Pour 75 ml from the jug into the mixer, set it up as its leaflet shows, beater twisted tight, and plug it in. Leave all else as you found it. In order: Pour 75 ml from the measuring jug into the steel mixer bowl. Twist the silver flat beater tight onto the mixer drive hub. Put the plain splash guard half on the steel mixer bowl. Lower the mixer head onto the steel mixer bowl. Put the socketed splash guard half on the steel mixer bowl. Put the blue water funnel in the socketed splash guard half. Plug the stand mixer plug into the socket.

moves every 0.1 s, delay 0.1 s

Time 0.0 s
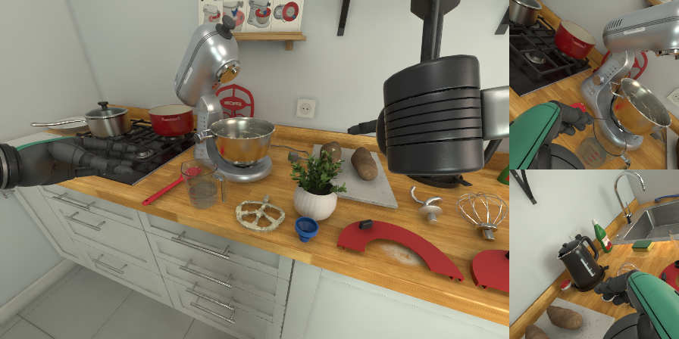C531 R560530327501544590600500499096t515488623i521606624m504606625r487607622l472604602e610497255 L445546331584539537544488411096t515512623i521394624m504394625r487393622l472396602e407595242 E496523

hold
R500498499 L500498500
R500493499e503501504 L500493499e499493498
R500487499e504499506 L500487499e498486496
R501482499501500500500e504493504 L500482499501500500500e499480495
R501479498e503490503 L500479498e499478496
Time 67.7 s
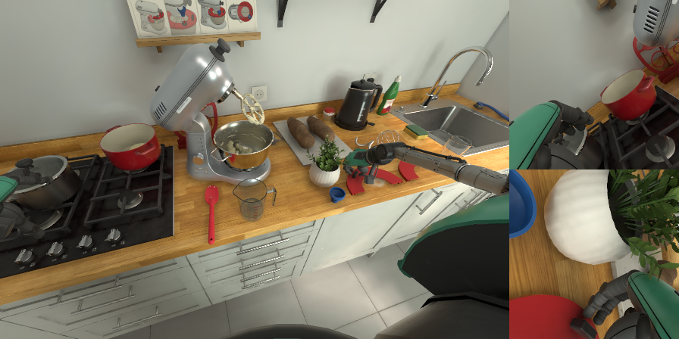C544 R605644392542588523429517568023t515528624i523566625m506566625r490540566l478539560e610559291 L390589312489591541524542413096t515512623i521394624m504394625r487393622l472396602e399582190 E479543

R500506500e498500503
R500507499
R501499499
hold
Ri501501500
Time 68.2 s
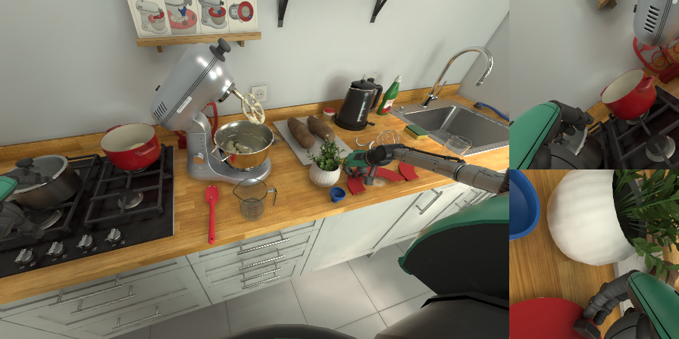C544 R605644392542588523429516568023t515528624i523566625m506566625r490540566l478539560e610558292 L390589312489591541524542413096t515512623i521394624m504394625r487393622l472396602e399582190 E479543

hold
hold
hold
Rt500504500i500497500m500496500
R501500499t500505500i500496500m500495500
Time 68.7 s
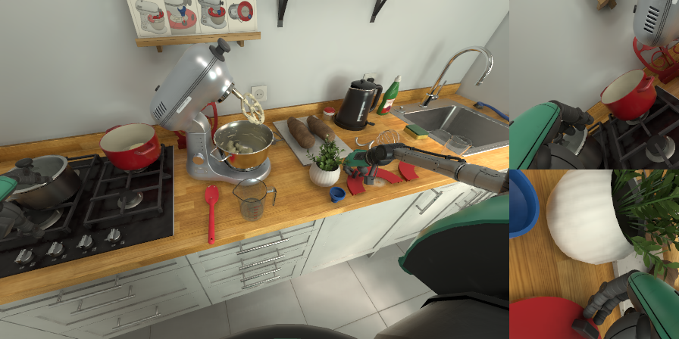C544 R605644392542588523429517568023t515528624i524565625m506566625r490540566l478539560e610558292 L390589312489591541524542413096t515512623i521394624m504394625r487393622l472396602e399582190 E479543

Rm500495500
R501500500t500504500i500496500m500495500
Rt500504500i500496500m500495500
Rt500504500i500496500m500495500
Rt500499500i500496501m500500499
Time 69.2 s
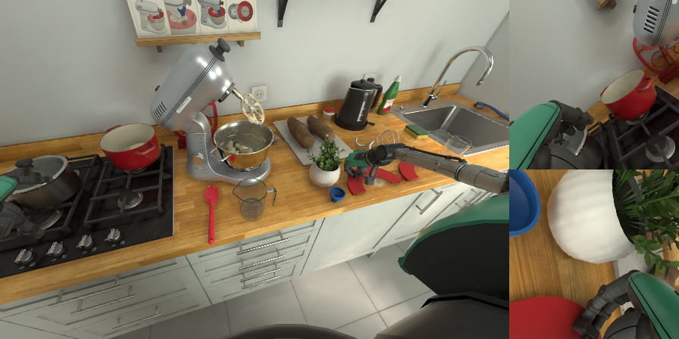C544 R605644392542588523429517568011t515533625i524559625m507559626r490540566l478539560e610558292 L390589312489591541524542413096t515512623i521394624m504394625r487393622l472396602e399582190 E479543

R500500500i500496500m500501499
Rt501507498i499499499m499496498r500500499
Rt501515496i499497498m499493498r500500497l501500498
Rt502521493i499494497m499490497
Ri499493497r500500497l501501497
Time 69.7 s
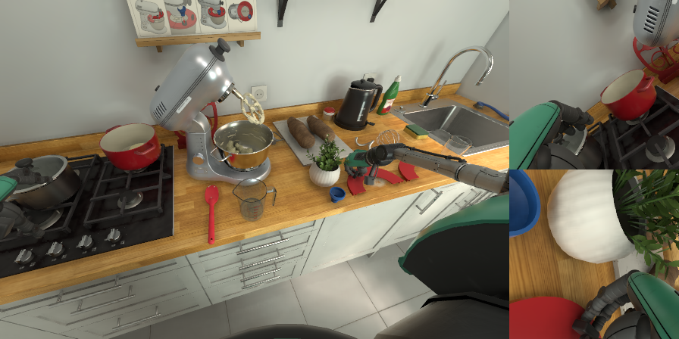C544 R605644392542588523429517568009t515534624i524558625m506558625r490540564l479539559e609558292 L390589312489591541524542413096t515512623i521394624m504394625r487393622l472396602e399582190 E479543

Rt502518494m500491496r500500497
Rt501517494r500500497l501500497
R500501500i498492497r500500497l500500498
hold
Rr500501497l500500498
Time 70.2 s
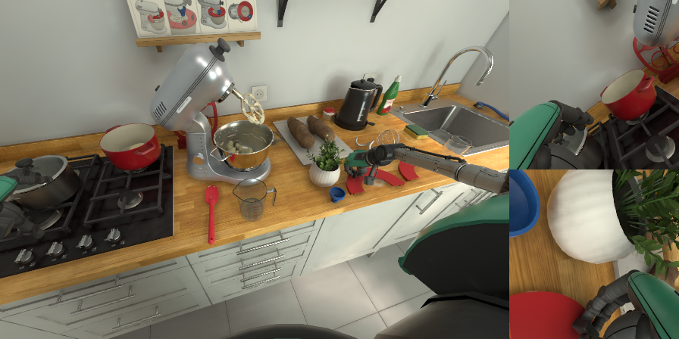C544 R605644392542588523429516568008t516535624i523558625m507557625r490540560l479540555e609559292 L390589312489591541524542413096t515512623i521394624m504394625r487393622l472396602e399582190 E479543

hold
Rr500501498l500501498
hold
Rr499501498l500501498
hold
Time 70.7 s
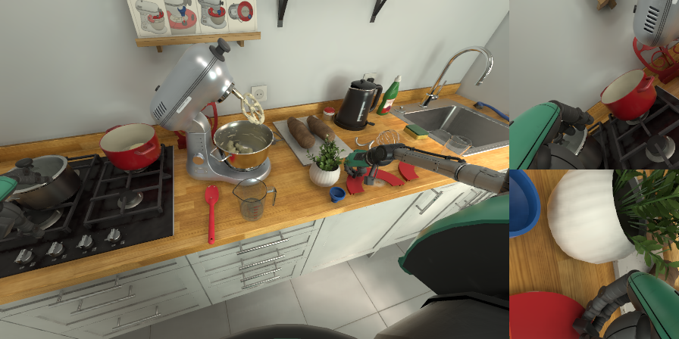C544 R605644392542588523429516568008t515535624i523558625m507557625r490541557l478541552e609559292 L390589312489591541524542413096t515512623i521394624m504394625r487393622l472396602e399582190 E479543

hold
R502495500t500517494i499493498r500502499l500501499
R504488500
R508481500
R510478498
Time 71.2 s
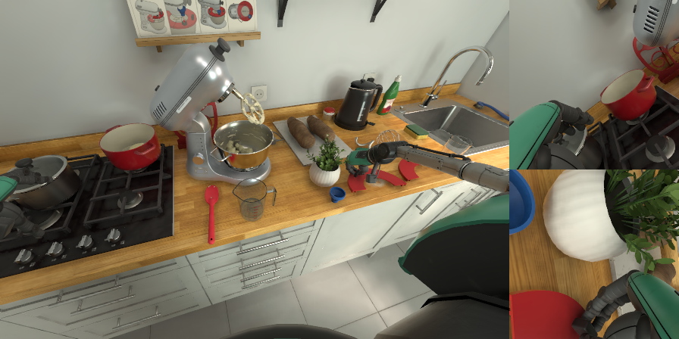C544 R607640392542588523429517568008t515535624i523558625m507557625r490543555l478542550e611556291 L390589312489591540524542413096t515512623i521394624m504394625r487393622l472396602e399582190 E479543

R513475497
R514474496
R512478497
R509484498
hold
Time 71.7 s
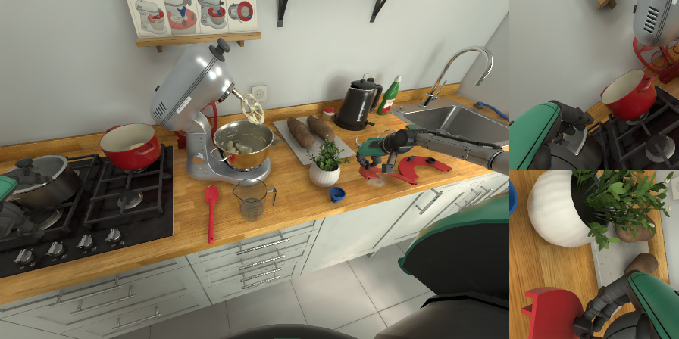C544 R612630390542588523429516568007t515535624i523558625m507557625r490543555l478542550e615550288 L390589312489591541524542413096t515512623i521394624m504394625r487393622l472396602e399582190 E479543

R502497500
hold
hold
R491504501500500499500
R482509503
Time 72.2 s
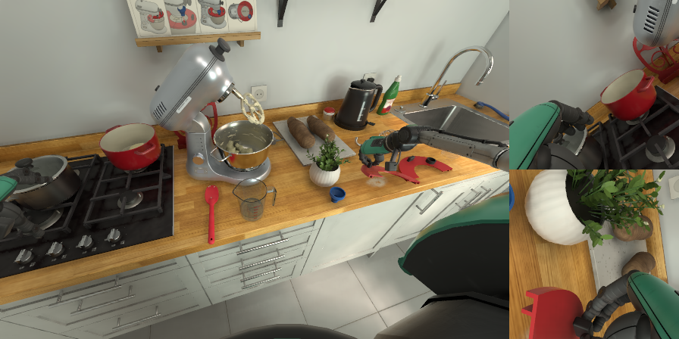C544 R613628390542588523429517568007t515535624i523558625m507557625r490543555l478542550e616549287 L390589312489591540524542413096t515512623i521394624m504394625r487393622l472396602e399582190 E479543

R479513504500501499500
R482515504
R489517502500500499500
R496518500
R500517499
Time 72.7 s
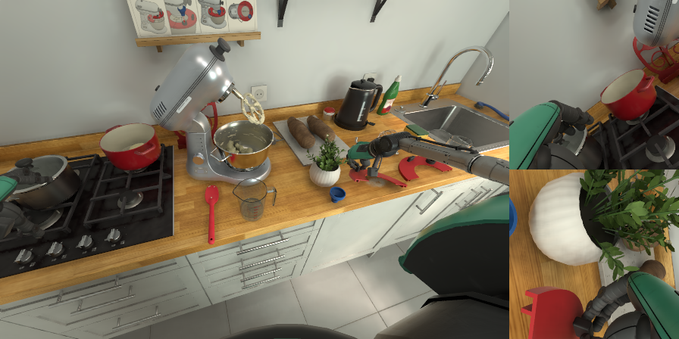C544 R605636392544587522429518569007t515535624i523558625m507557625r490543555l478542550e613554290 L390589312489591540524542413096t515512623i521394624m504394625r487393622l472396602e399582190 E479543

R500515499
R500511500
R499509500
R500505500
Rt500512496i499494498m499493497
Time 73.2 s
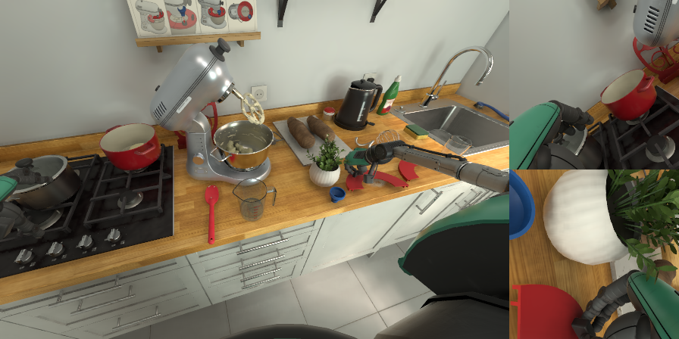C544 R605643392544587522429518569007t515535624i523558625m507556625r490543555l478542550e610558292 L390589312489591541524542413096t515512623i521394624m504394625r487393622l472396602e399582190 E479543

Rt500504499i500498499m500498499
Rt500499500i500501500m500501500
Rt500499500m500502500
Rt499499500i500502500m500502500
Rt499498500i500502500m500503500
